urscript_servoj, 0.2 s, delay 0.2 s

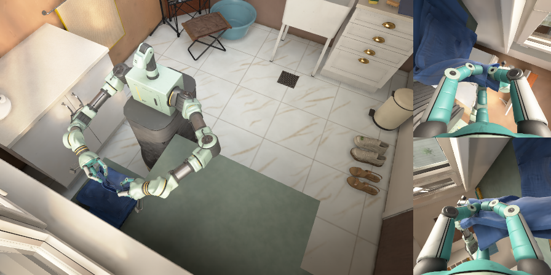R joints 72 14 -44 87 -121 68 14, 620 103 1035, 34 88 -33, -72 3 -69, 4, tips 0 -11 145, 10 1 143, -5 8 142. L joints 118 52 -119 79 -31 56 -41, 620 211 1033, 35 -82 -45, 76 -4 65, 3, tips 0 10 144, 9 -2 142, -9 -4 143. Torso joints 221. Base. Camera 755 736 2183, -43 -24 -87, -48 88 0
servoj([1.2517, 0.2395, -0.7706, 1.5256, -2.1145, 1.1821, 0.2433]) # right
rq_move(248) # right
set_thumb([0.000, -0.011, 0.145]) # right
set_index([0.010, 0.001, 0.143]) # right
set_middle([-0.005, 0.008, 0.142]) # right
servoj([2.0563, 0.9008, -2.0749, 1.3874, -0.5427, 0.9816, -0.7077]) # left
rq_move(249) # left
set_thumb([0.000, 0.010, 0.144]) # left
set_index([0.009, -0.002, 0.142]) # left
set_middle([-0.009, -0.004, 0.143]) # left
set_torso([0.221])
set_base([0.000, 0.000, 0.0000])

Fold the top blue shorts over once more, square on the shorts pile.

servoj([1.2548, 0.1921, -0.7694, 1.3415, -2.0634, 1.1753, 0.1942]) # right
rq_move(215) # right
set_thumb([0.000, 0.013, 0.128]) # right
set_index([-0.019, -0.012, 0.120]) # right
set_middle([0.019, -0.011, 0.120]) # right
servoj([1.9512, 0.8139, -2.0545, 1.2098, -0.4976, 1.0402, -0.7080]) # left
rq_move(219) # left
set_thumb([0.000, -0.011, 0.129]) # left
set_index([-0.018, 0.010, 0.120]) # left
set_middle([0.019, 0.011, 0.120]) # left
